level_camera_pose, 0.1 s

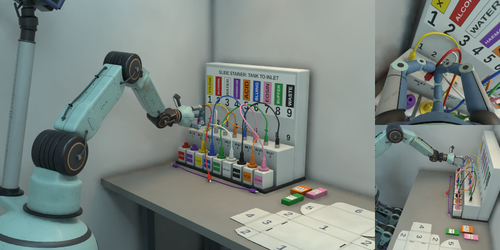R 58 387 1992, 69 14 71, 72 -1 -69, 2, tips 0 -13 131, 2 2 133, -8 6 132. Base. Camera 610, 0 21 98, 100 0 0
R514597748569514571572499431002t500500500i500500500m500500500 B500500500

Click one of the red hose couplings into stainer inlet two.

R518597752569512571572499430001t500511493i484490485m512491488
